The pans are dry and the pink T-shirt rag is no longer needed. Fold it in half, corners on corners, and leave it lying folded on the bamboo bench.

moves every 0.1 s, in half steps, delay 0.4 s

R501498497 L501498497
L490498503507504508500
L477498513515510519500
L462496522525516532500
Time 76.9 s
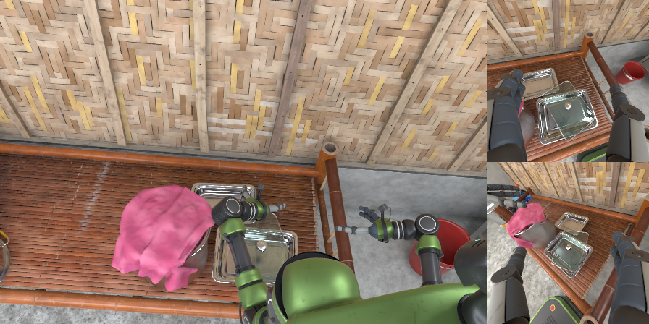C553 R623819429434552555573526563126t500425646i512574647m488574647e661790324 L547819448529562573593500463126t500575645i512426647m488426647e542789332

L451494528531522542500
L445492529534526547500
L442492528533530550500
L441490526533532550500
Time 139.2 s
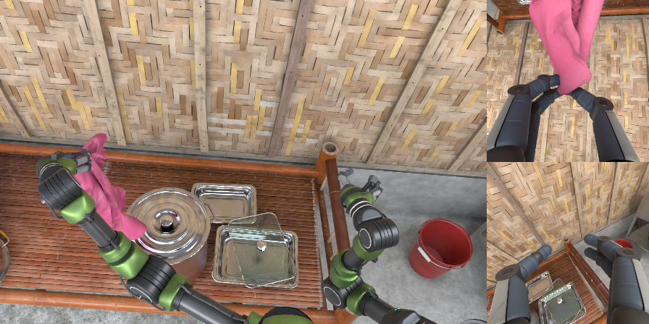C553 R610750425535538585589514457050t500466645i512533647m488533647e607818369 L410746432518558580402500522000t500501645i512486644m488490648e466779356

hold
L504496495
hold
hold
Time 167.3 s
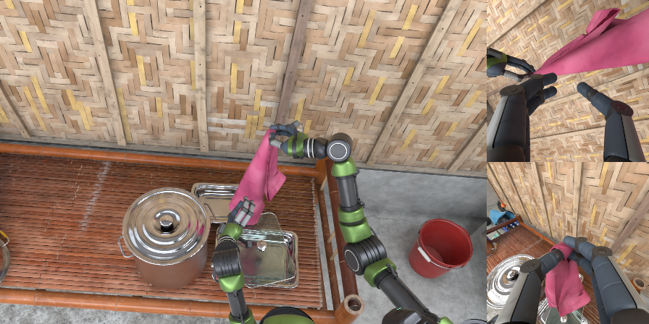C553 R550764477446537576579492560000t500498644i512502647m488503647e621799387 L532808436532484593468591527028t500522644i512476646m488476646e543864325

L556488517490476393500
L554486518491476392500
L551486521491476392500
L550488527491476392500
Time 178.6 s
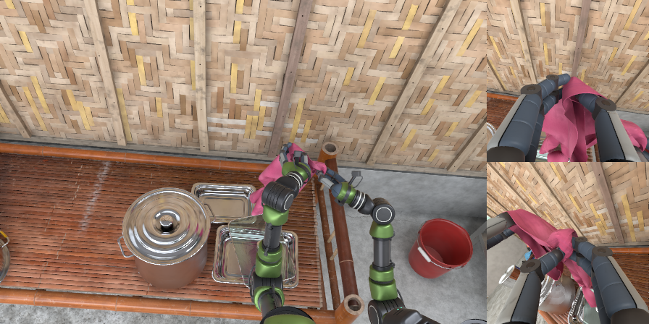C553 R594794461443517581576549543000t500498644i512502647m488503648e650849358 L566777470496522597600500504000t500505646i512495647m488497648e550840375

hold
hold
hold
hold
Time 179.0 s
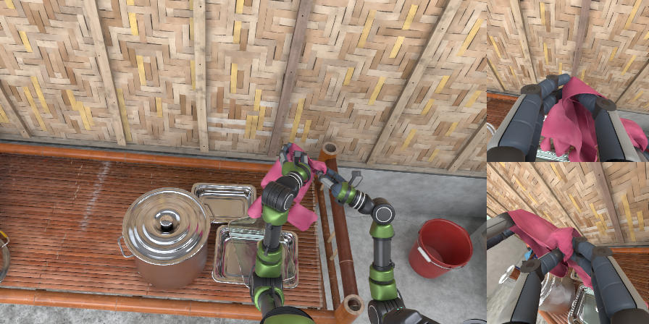C553 R594794461443517581576549543000t500498644i512502647m488503648e650849358 L566777470496522597600500504000t500505646i512495647m488497648e550840375

hold
hold
hold
hold
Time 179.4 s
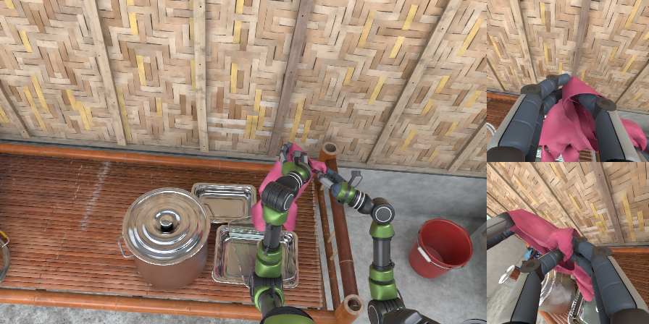C553 R593794461443517581576549543000t500498644i512502647m488503648e650849359 L566777470496522597600500504000t500505646i512495647m488497648e550840375

hold
hold
hold
hold
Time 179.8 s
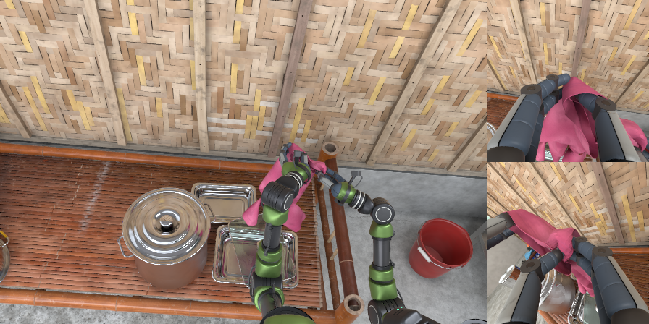C553 R593794461443517581576549543000t500498644i512502647m488503648e650849359 L566777470496522597600500504000t500505646i512495647m488497648e550840375

hold
hold
hold
hold
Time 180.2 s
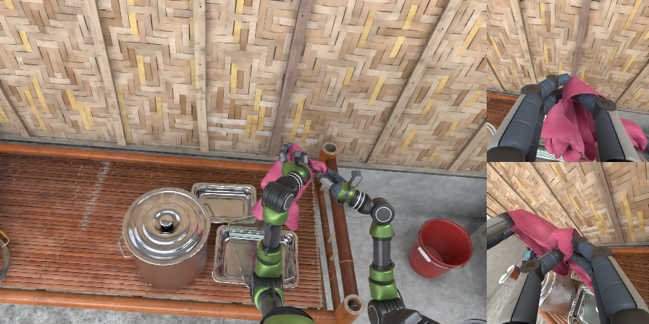C553 R593794461443517581576549543000t500498644i512502647m488503648e650849359 L566777470496522597600500504000t500505646i512495647m488497648e550840375

hold
hold
hold
hold
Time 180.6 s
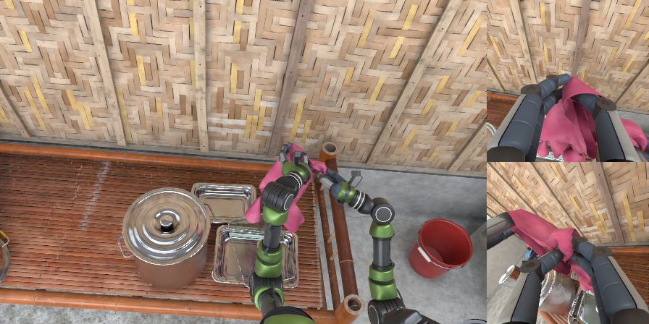C553 R593794461443517581576549543000t500498644i512502647m488503648e650849359 L566777470496522597600500504000t500505646i512495647m488497648e550840375

hold
hold
hold
hold
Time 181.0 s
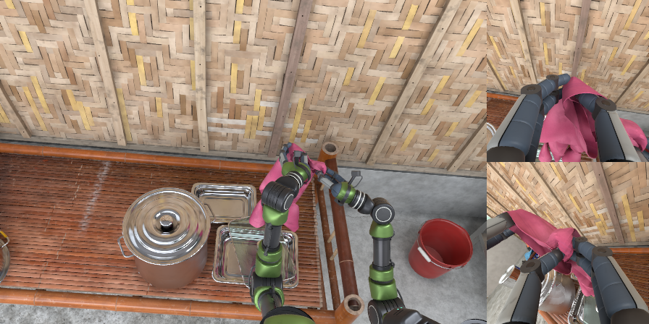C553 R593794461443517581576549543000t500498644i512502647m488503648e650849359 L566777470496522597600500504000t500505646i512495647m488497648e550840375

hold
hold
hold
hold
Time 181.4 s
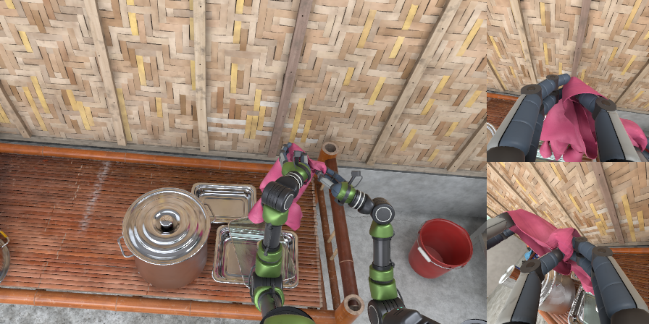C553 R593794461443517581576549543000t500498644i512502647m488503648e650849359 L566777470496522597600500504000t500505646i512495647m488497648e550840375

hold
hold
hold
hold
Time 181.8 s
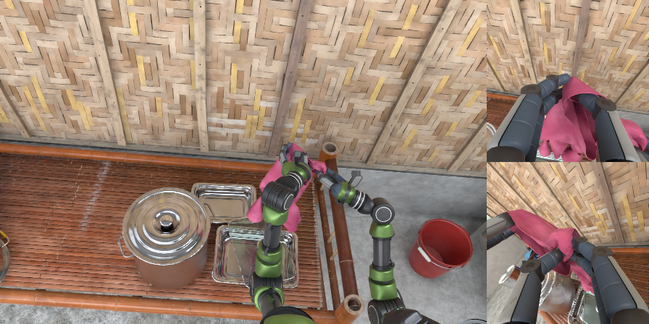C553 R593794461443517581576549543000t500498644i512502647m488503648e650849359 L566777470496522597600500504000t500505646i512495647m488497648e550840375

hold
hold
hold
R495508491505498497500
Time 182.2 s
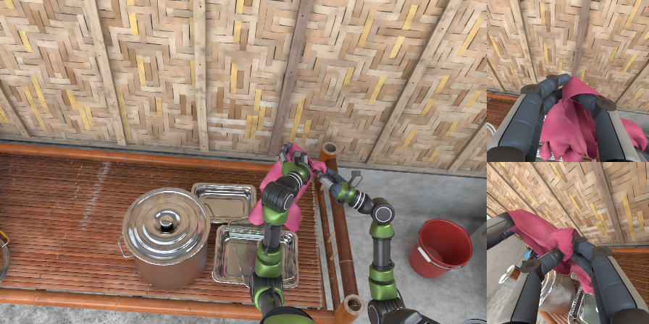C553 R593794461443517581576549543000t500498644i512502647m488503648e650849359 L566777470496522597600500504000t500505646i512495647m488497648e550840375

R490520487511498496500
R486528483515498494500
R487528485515498494500
R490518487
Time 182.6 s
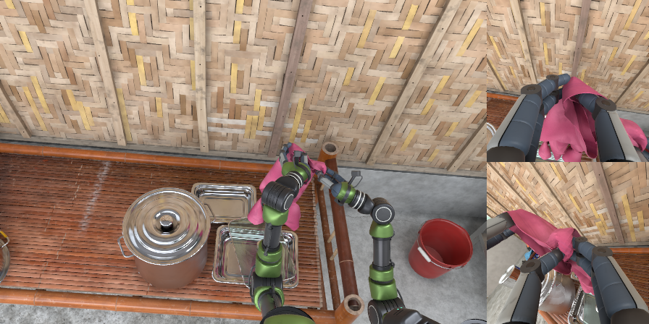C553 R593794461443517581576549543000t500498644i512502647m488503648e650849358 L566777470496522597600500504000t500505646i512495647m488497648e550840375

hold
hold
hold
hold
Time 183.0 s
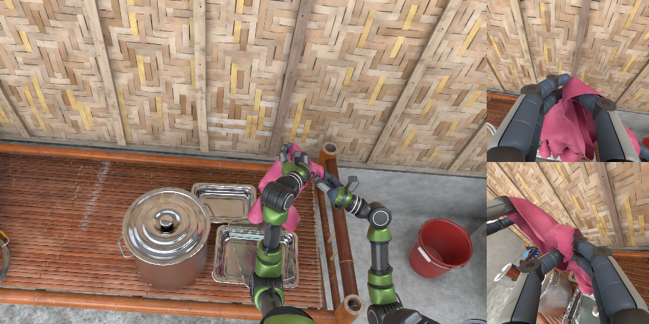C553 R591799459443513581577542548000t500498644i512502647m488503648e649852354 L566777470496522597600500504000t500505646i512495647m488497648e550840375

Rt500518488i500483490m500483489
Rt500500497i500501497m500500496
Rt500484501i500514499m500514499
Rt500479503i500519501m500516500
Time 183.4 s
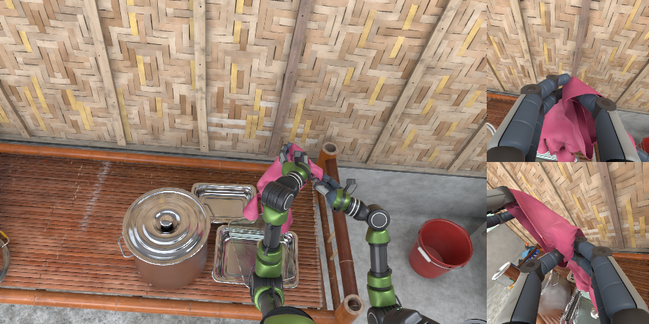C553 R591799458443513581577542548000t500498644i512502647m488503648e649852354 L566777470496522597600500504000t500505646i512495647m488497648e550840375

Rt500478503i500519501m500518500
Rt500491501i500510500m500509500
Rt500498500i500503500m500503500
Rt500502500i500499500
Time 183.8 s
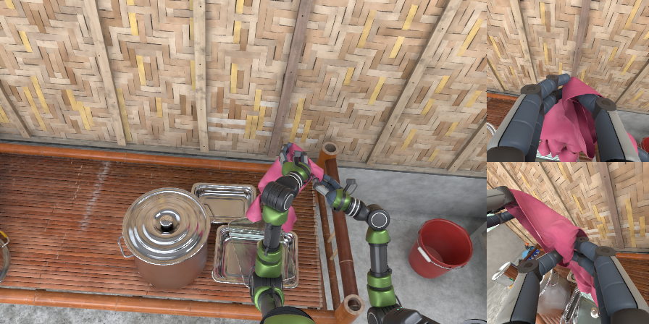C553 R591799458443513581577542548001t500491643i512509645m488509646e649852354 L566777470496522597600500504000t500505646i512495647m488497648e550840375

hold
Rt500503499i500498500m500498500
Rt500508498i500494499m500494499
Rt500511497i500492498m500492498
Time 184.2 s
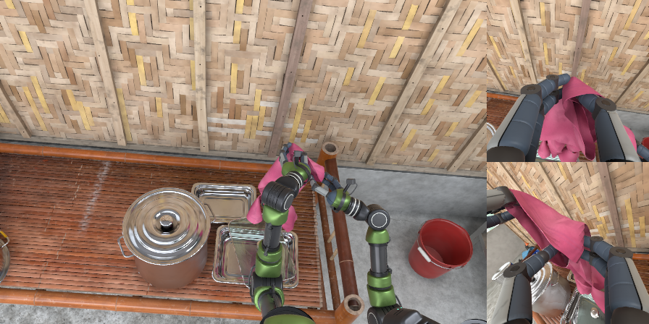C553 R591799458443513581577542548027t500477645i512522646m488521646e649852354 L566777470496522597600500504000t500505646i512495647m488497648e550840375

Rt500507498i500494499m500494499
Rt500502500m500497500
R509500488511504491500t500496501i500503501m500503501
R524500473529512474500t500482504i500517503m500517503
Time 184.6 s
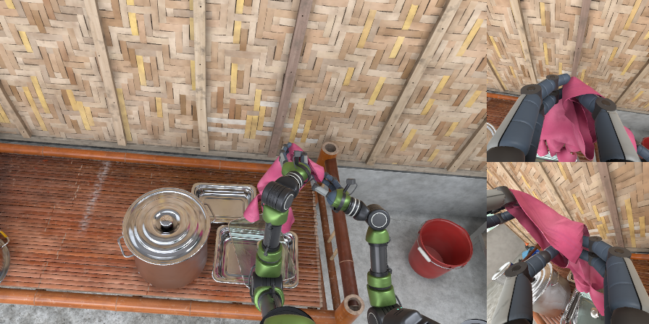C553 R591799458443513581577542548018t500483644i512518646m488517646e649852354 L566777470496522597600500504000t500505646i512495647m488497648e550840375

R533502461549520456500t500468503i500531502m500531502
R536502459561526442500t500467501i500532500m500532500
R532504463567528432500m500522499
R526504469570528425500
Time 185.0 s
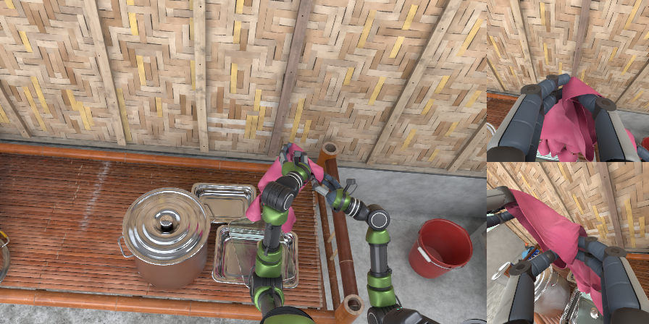C553 R592799457445510583580535548020t500482645i512518646m488518646e650853352 L566777470496522597600500504000t500505646i512495647m488497648e550840375

R522504474568528422500
R518504476567526420500 L501498497
R515506478566524418500t500499500
R514506480564522418500
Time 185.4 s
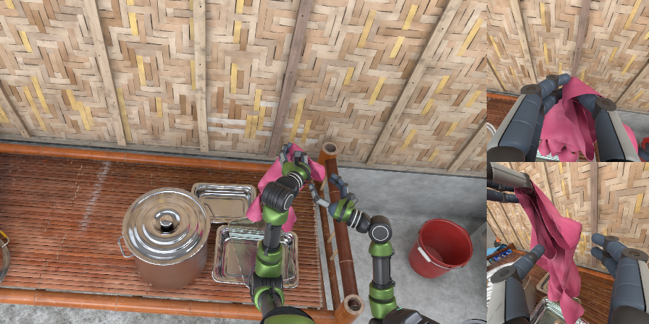C553 R598800452459496591591492541080t500451646i512548647m488548647e650857343 L566776470496522597600500504000t500505646i512495647m488497648e550840375

R512506484562522414500
R508504486559522413500
R505506488558520412500
R503504489558518412500
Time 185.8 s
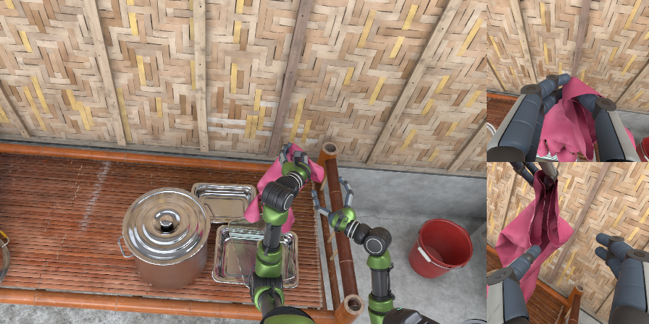C553 R601800448466476591578439513084t500449646i512550646m488550647e650860336 L566776470496522597600500504000t500505646i512495647m488497648e550840375

R503506489555518411500
R501504490554518409500
R498504492553520408500
R496504493550518407500
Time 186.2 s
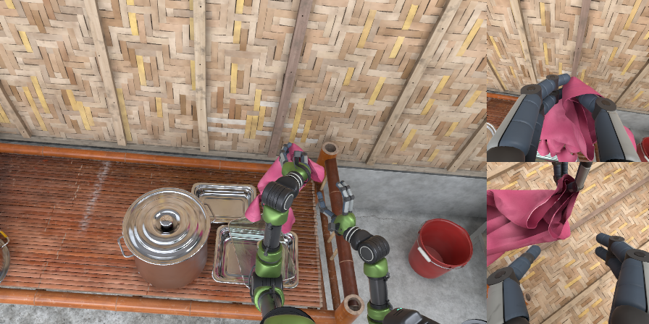C553 R602801446461463584536410477084t500449646i512550646m488550647e651862331 L566777470496522597600500504000t500505646i512495647m488497648e550840375

R494508494550518407500
R492510493548518406500
R490510494546518407500
R488510495544518408500
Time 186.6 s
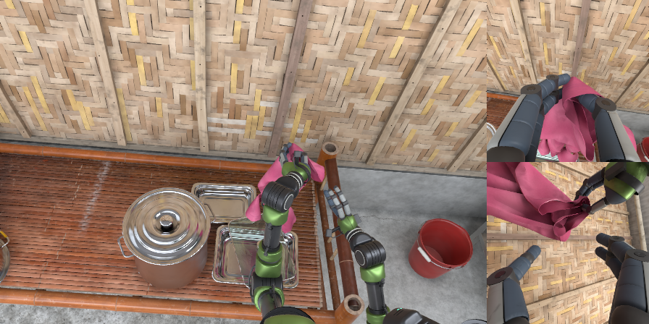C553 R602802444446462575477421443084t500449646i512550646m488550647e651862328 L566777470496522597600500504000t500505646i512495647m488497648e550840375

R486510496539516415500
R486510496532514431500
R490506499522510453500
R495504499511504475500
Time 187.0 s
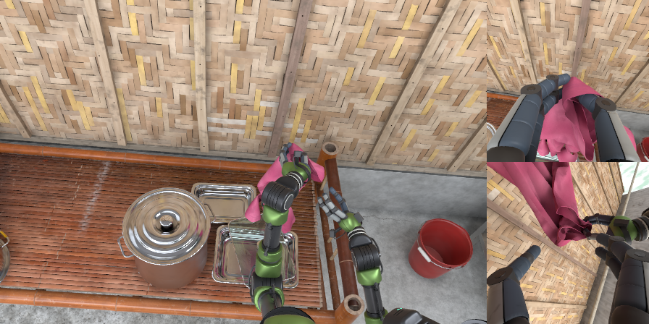C553 R600804444436473572440458432084t500449646i512550646m488550647e651863326 L566777470496522597600500504000t500505646i512495647m488497648e550840375

hold
R499498498501500497500
hold
R501498497
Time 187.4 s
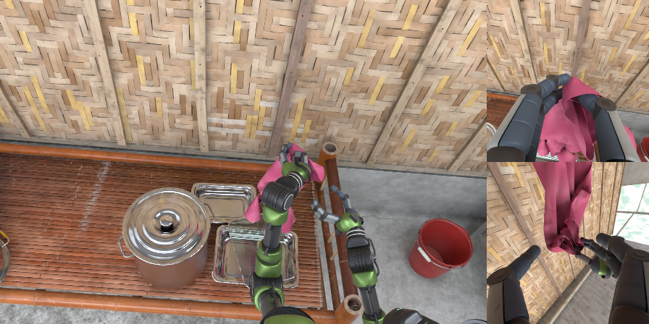C553 R598806444434485573426498433084t500449646i512550646m488550647e650863325 L566777470496522597600500504000t500505646i512495647m488497648e550840375

R501498497503504498500t500494500i500506500m500506500
R501500497511512491500
R499500498519522485500i500505500m500505500
R496500498527532478500
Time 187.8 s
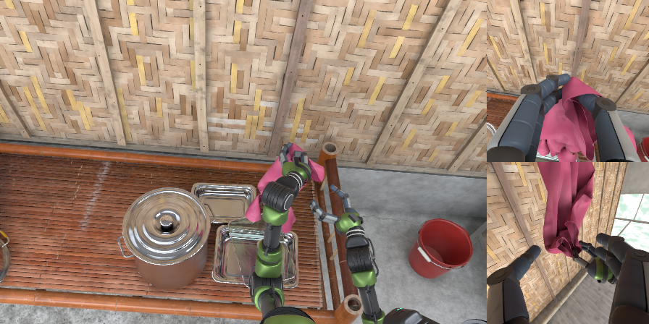C553 R597806444433486573426500433084t500449646i512550646m488550647e650863326 L566777470496522597600500504000t500505646i512495647m488497648e550840375

R495498499530538476500
R492498498534540474500
R490496499535540473500
R487494501537540472500
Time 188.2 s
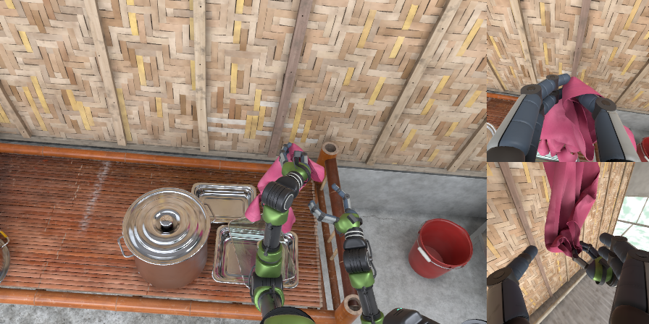C553 R598807444441484579419512442096t500443646i512556647m488556647e650863324 L566777470496522597600500504000t500505646i512495647m488497648e550840375

R484492504534540471500
R480492509534538474500
R476488514530534476500
R469486522524526482500
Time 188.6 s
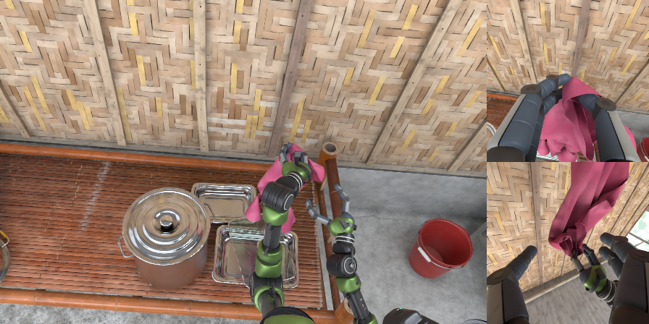C553 R596806444458476587412534467096t500443646i512556647m488556647e647863324 L566777470496522597600500504000t500505646i512495647m488497648e550840375

R470484529516516488500
R474484535508508493500
R482486538
R487486542
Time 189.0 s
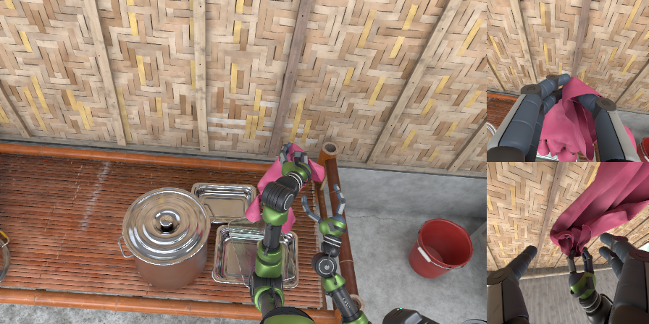C553 R593805447471466589414550490096t500443646i512556646m488556647e641861330 L566777470496522597600500504000t500505646i512495647m488497648e550840375

R489488541
R489488541
R492488534
R496492521
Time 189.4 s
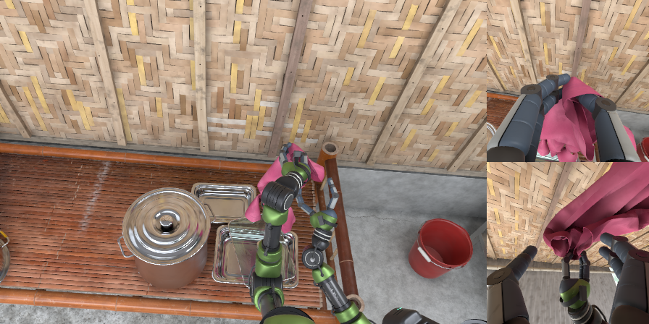C553 R588802454474463589415553498096t500443646i512556646m488556647e636857337 L566777470496522597600500504000t500505646i512495647m488497648e550840375

hold
hold
R501498497
hold
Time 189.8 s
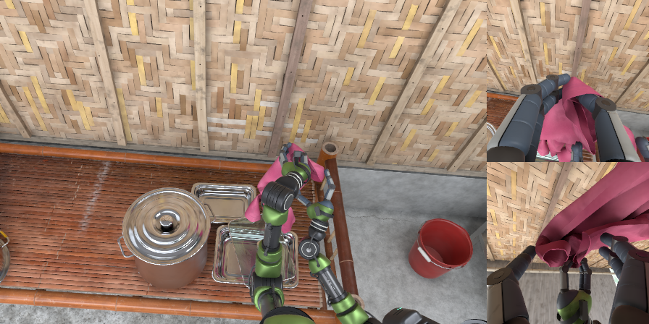C553 R586801460474463589415553498096t500443646i512556646m488556647e634854342 L566777470496522597600500504000t500505646i512495647m488497648e550840375

hold
hold
hold
hold
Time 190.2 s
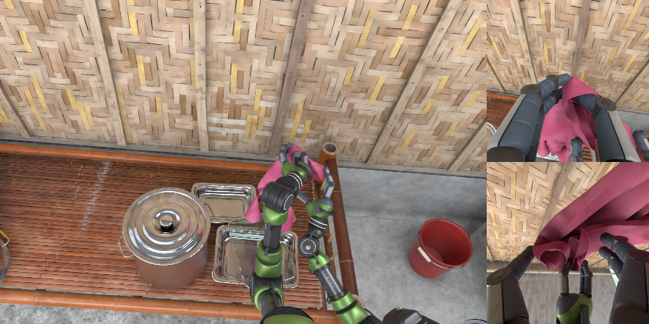C553 R586801461474463589415553498096t500443646i512556646m488556647e633854342 L566776470496522597600500504000t500505646i512495647m488497648e550840375

hold
hold
hold
hold
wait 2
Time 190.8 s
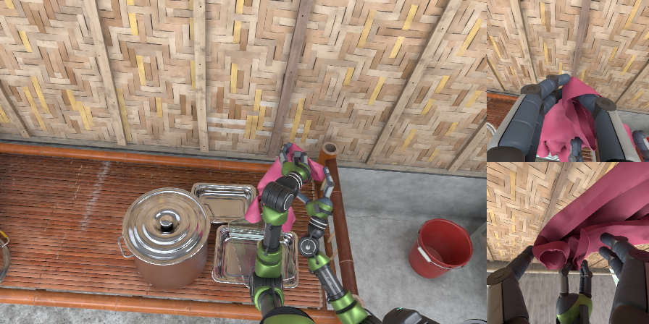C553 R586801461474463589415553497096t500443646i512556646m488556647e633854342 L566777470496522597600500504000t500505646i512495647m488497648e550840375

Ri500499500
R502498499500502500500t500509500i500490500m500492500
R500498500498504501500t500511500i500488500m500489500
R500498500498506501500t500511500i500488500m500489500
R500498500498506501500t500511500i500488500m500489500
R500498500498506501500t500512500i500488500m500488500
R498498501498506501500t500512500i500488500m500488500
R498500501498508501500t500512500i500488500m500488500
